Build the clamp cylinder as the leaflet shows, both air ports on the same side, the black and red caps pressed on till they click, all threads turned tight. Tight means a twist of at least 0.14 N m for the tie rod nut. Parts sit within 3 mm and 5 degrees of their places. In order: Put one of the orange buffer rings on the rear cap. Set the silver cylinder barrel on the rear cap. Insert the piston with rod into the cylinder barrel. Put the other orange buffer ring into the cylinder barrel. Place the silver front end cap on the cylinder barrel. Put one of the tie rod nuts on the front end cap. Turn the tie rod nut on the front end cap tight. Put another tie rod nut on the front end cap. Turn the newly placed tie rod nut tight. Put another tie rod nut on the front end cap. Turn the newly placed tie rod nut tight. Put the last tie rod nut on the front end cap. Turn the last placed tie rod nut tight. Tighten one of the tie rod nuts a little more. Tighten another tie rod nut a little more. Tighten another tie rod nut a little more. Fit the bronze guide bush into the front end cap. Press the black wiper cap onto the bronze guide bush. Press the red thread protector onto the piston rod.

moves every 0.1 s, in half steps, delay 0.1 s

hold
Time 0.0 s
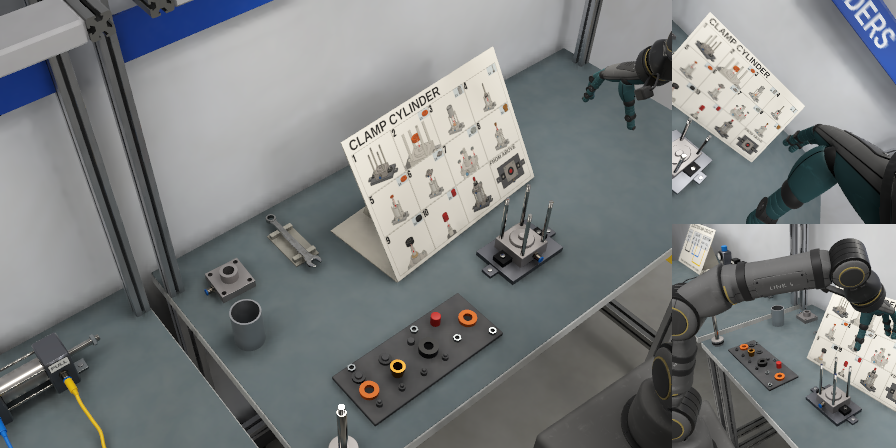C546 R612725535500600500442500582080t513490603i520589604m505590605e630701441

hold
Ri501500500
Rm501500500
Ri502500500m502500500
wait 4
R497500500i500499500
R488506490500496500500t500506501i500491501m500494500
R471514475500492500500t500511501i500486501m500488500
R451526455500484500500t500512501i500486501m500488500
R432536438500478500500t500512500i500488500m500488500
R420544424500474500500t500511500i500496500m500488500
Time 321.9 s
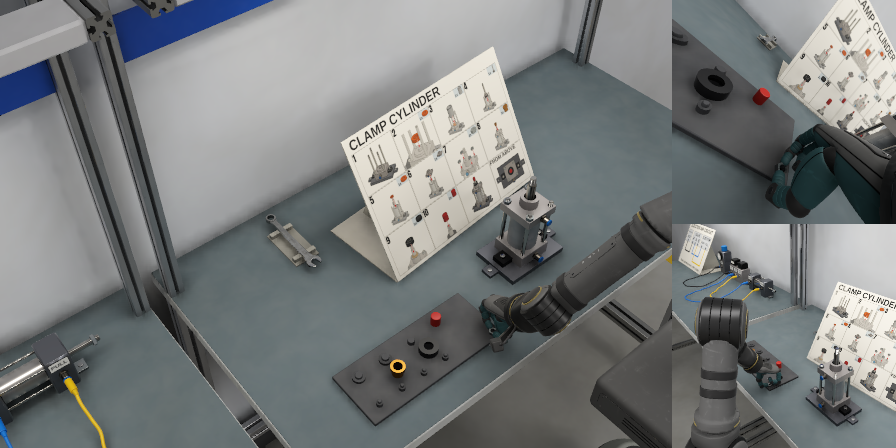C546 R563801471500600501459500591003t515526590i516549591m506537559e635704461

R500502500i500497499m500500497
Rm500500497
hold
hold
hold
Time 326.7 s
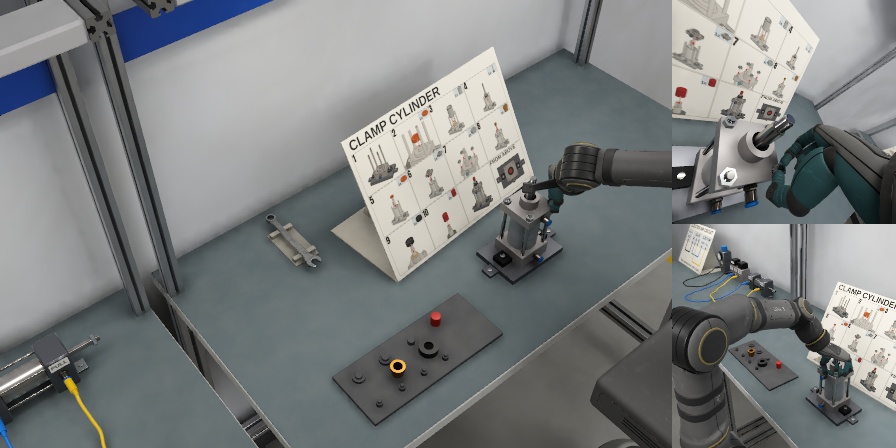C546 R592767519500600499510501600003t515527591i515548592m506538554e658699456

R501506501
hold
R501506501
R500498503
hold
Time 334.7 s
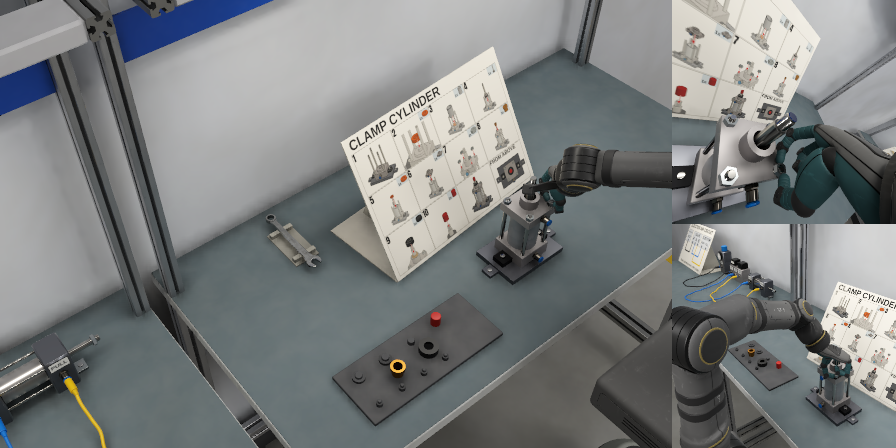C546 R592768519500600499510501600000t507529591i522546592m506538560e658699456

Rt505503498i497496497
Rt506503498i497496497
Ri496496497
Rt506504498
Ri497496498
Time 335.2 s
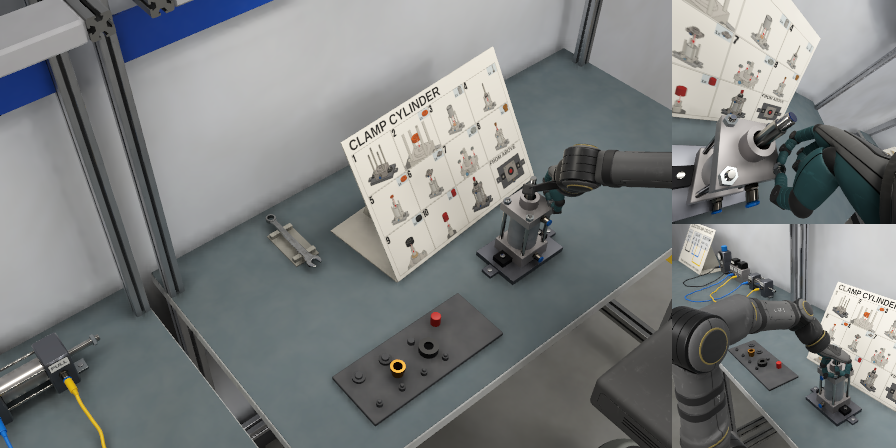C546 R592768519500600499510501600002t511527591i519547592m506538560e658699456

Rt505505498
Rt502500500i499501500
Rt502498499i500504499
Rt501497499i499505499
Rt499498499i501504499
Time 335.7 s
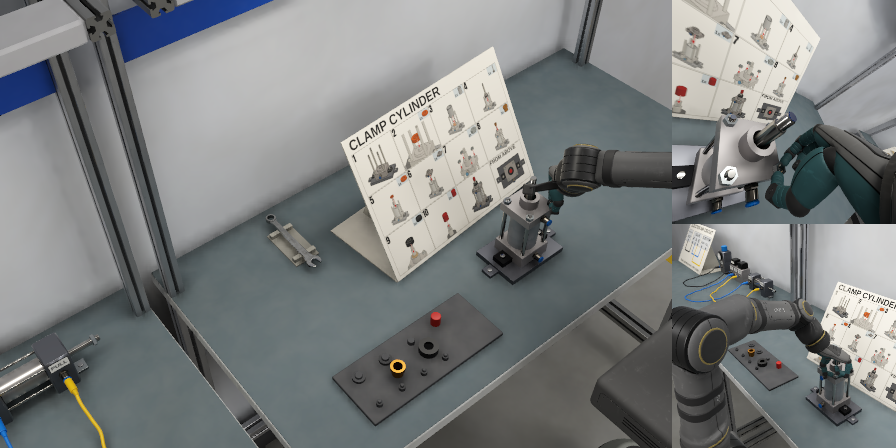C546 R592768519500600499510501600005t515525591i515549592m506538560e658699456

Rt495500500i505501500
Rt491501500i508498500
Rt490502500i508497500
Rt494503500i504496500
Rt500505499i500494499
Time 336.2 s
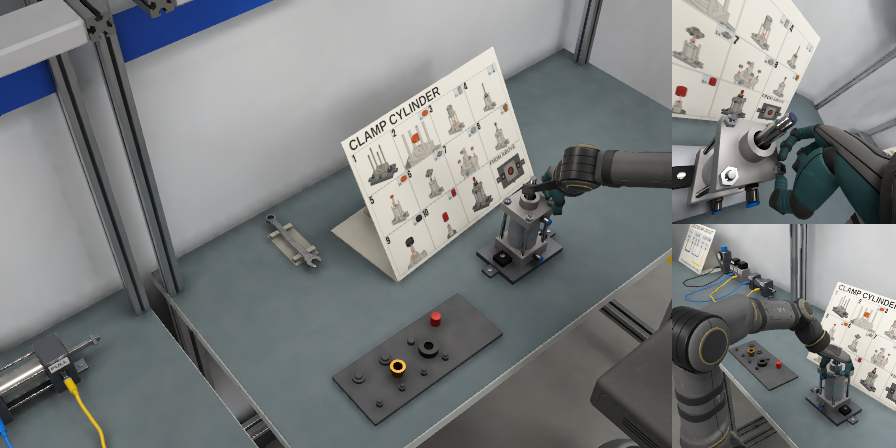C546 R592768519500600499510501600007t508525590i522551591m506538560e658699456

Rt504507499i497493498
Rt505507499i496493498
Rt505504500
Rt505504499i496496498
Rt506504498
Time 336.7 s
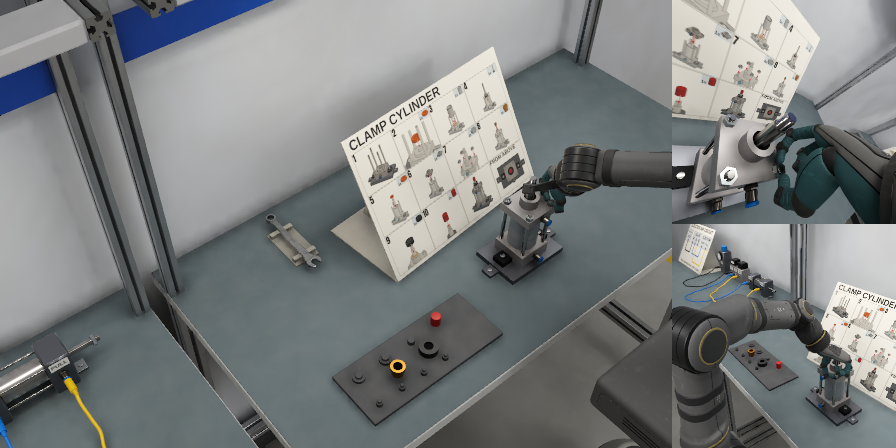C546 R592768519500600499510501600001t507529591i522546592m506538560e658699456

Ri496496497
Rt507503498i497496497
Ri497496497
Rt507504498i497496498
Rt507505498
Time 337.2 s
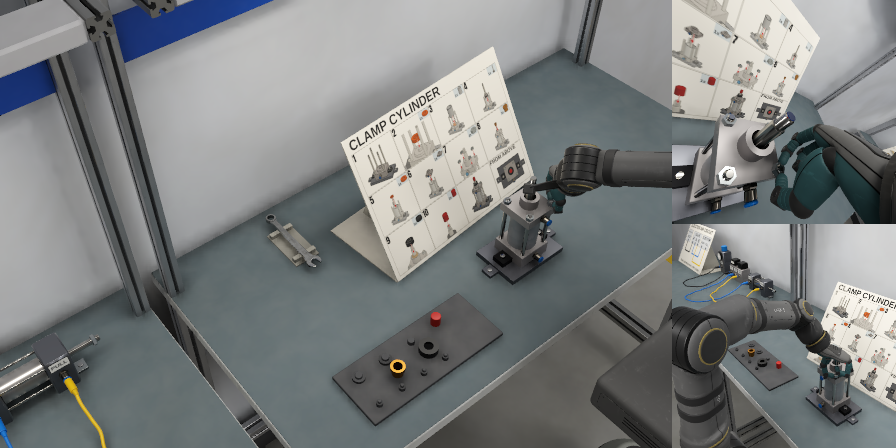C546 R592768519500600499510501600003t510527591i517548592m506538560e658699456

hold
Rt504499500i500502500
Rt503497499i500505499
Rt501497499
Rt497499500i503503500
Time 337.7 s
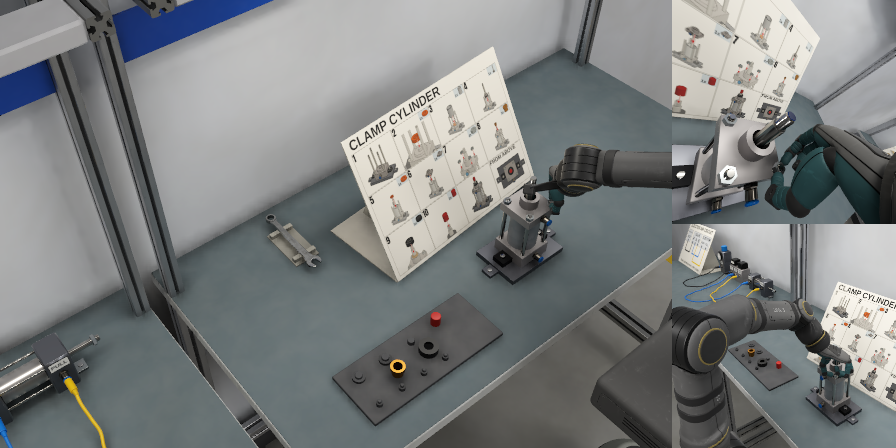C546 R592768519500600499510501600007t515524591i515551591m506538560e658699456

Rt492501500i507499500
Rt490502500i509497500
Rt493503500i506496500
Rt498504500i501495500
Rt502506499i497493499
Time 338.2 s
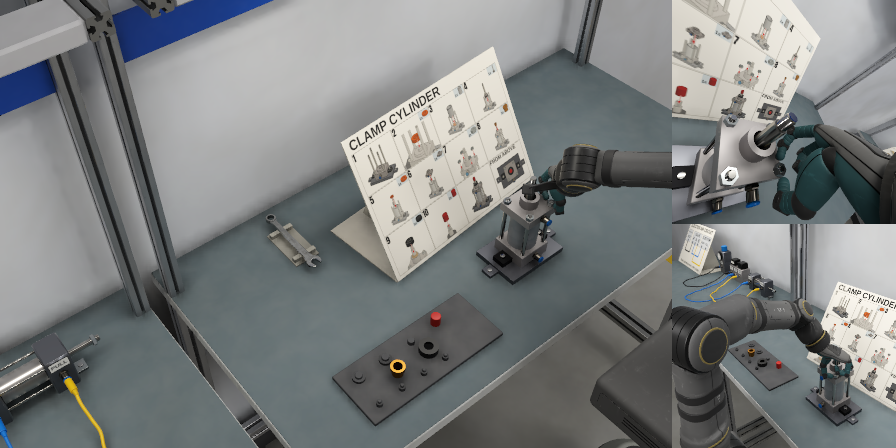C546 R592768519500600499510501600005t506526591i524549592m506538560e658699456

Rt505507499i496493498
Rt505505499
Ri497496498
Rt505504498
Rt505503498i496497498
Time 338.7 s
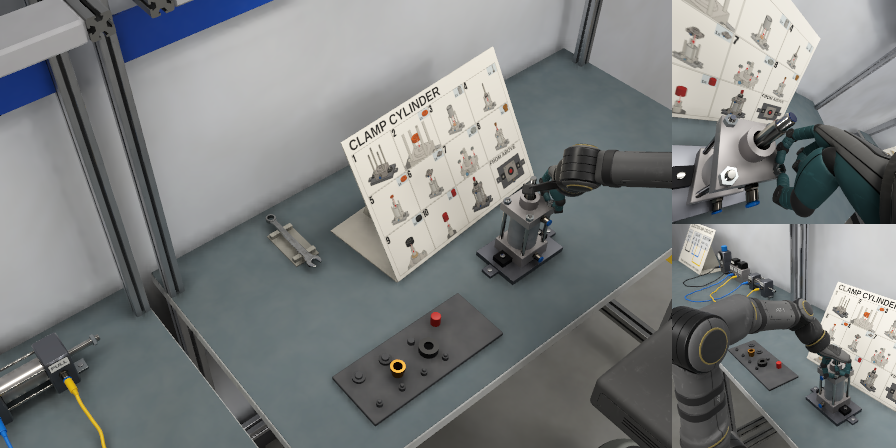C546 R592768519500600499510501600000t508529591i522546592m506538560e658699456

Rt506503498
Rt506504498i496497498
Rt506505497i497496497
hold
Rt504505497
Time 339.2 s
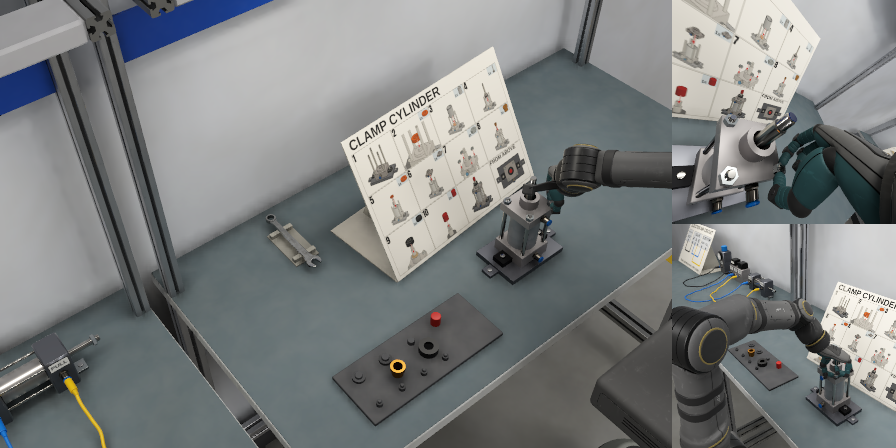C546 R592768519500600499510501600003t513527591i517548592m506538560e658699456

Rt502499500i499501500
Rt502498500i499504500
Rt501497500i499505500
Rt498498500i502504500
Rt494500500i506501500
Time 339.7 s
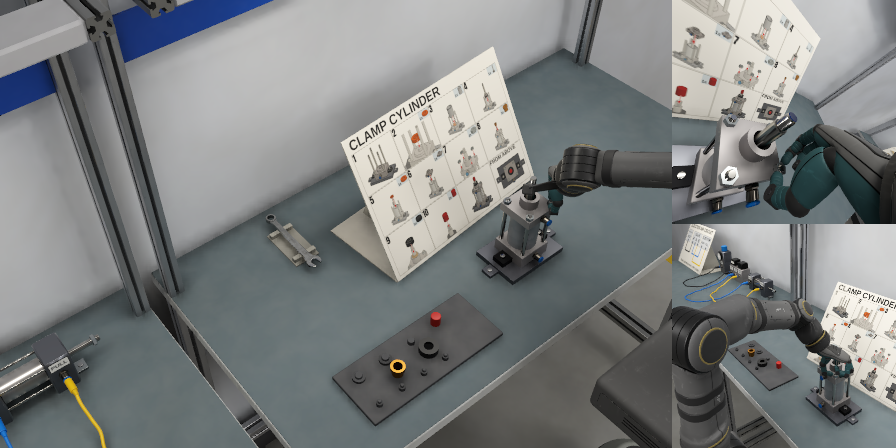C546 R592768519500600499510501600008t516524591i515552592m506538560e658699456

Rt491502500i509498500
Rt491502500i507497500
Rt495503499i503495499
Rt501505499i499494498
Rt504508499i496492498
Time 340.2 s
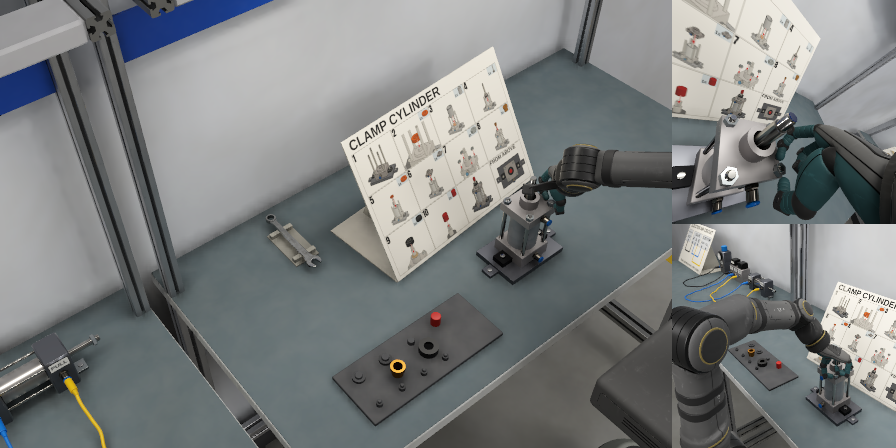C546 R592768519500600499510501600004t506526590i524549592m506538560e658699456

Rt505506499
hold
Rt505504499i497496498
Rt505504498i496496497
Rt506504498
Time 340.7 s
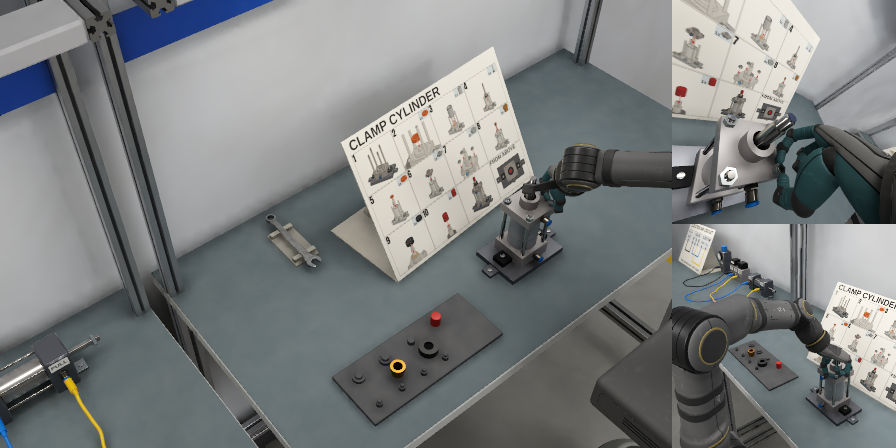C546 R592768519500600499510501600001t508528591i522546592m506538560e658699456

Rt506504498i496496497
Rt506504497i496496497
Rt506505497
hold
Rt502500500i499500500
